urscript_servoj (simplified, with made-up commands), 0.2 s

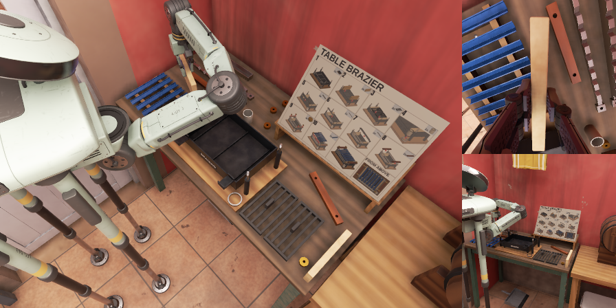R joints 18 110 -79 110 113 -93 10, 564 288 157, 0 0 -100, 99 -11 0, 20. Torso joints 619. Base. Camera 281 -621 1022, 25 48 -84, 89 -46 0
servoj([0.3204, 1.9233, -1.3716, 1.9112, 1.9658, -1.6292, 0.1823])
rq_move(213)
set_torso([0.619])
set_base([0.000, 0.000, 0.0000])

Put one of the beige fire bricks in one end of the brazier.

servoj([0.4051, 1.9539, -1.3118, 1.9431, 2.0224, -1.6628, 0.3198])
rq_move(230)
